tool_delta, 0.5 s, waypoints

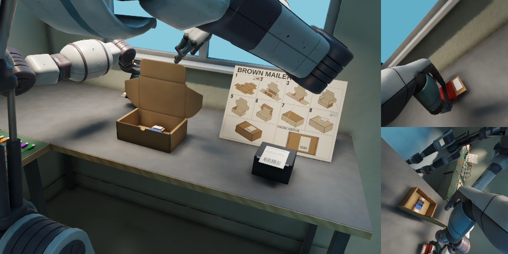R -3 246 1071, -38 78 49, -62 19 -76, 45, tips 21 13 153, 21 102 155, 9 55 93. L -239 504 1351, -14 99 5, -29 1 -96, 32, tips 20 -21 153, 22 -92 155, 9 -55 79. Base. Camera 575, 2 44 90, 100 -5 0

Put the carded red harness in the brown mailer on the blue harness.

R500500500500500500486t500510500i500490500m500500500 L504545433501500510485t502482497i502518497m500500500
